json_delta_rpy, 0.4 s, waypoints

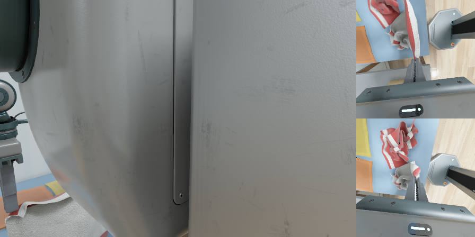R 482 -82 236, 0 0 -100, -100 0 0, 5. L 483 110 236, 0 0 -100, -100 0 0, 2. Base. Camera -159 205 563, 69 -69 -22, -70 -71 1

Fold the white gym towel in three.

{"right": {"position": {"x": 0.1, "y": 0.1, "z": -0.2}, "rotation": {"roll": 0.0, "pitch": 0.1, "yaw": 0.3}, "grip": 0.03}, "left": {"position": {"x": -0.1, "y": 0.6, "z": -0.3}, "rotation": {"roll": 0.0, "pitch": -0.3, "yaw": 0.7}, "grip": 0.00}, "base": {"forward": -0.1, "left": 0.1, "turn_left": 0.0}}
